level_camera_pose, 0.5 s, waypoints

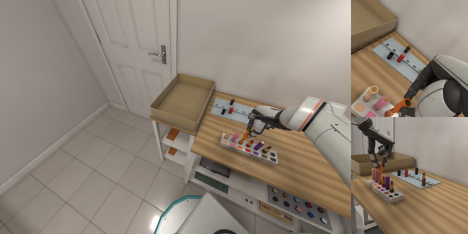R 356 470 324, 0 100 1, 33 -1 94, 5, tips 21 47 177, 23 84 178, 9 64 89, -14 61 80, -31 60 72. Base. Camera 611, 0 75 66, 100 0 0
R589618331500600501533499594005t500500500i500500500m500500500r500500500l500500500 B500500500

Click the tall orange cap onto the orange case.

R589620331500600501533499594000t504521493i503479492l501500500
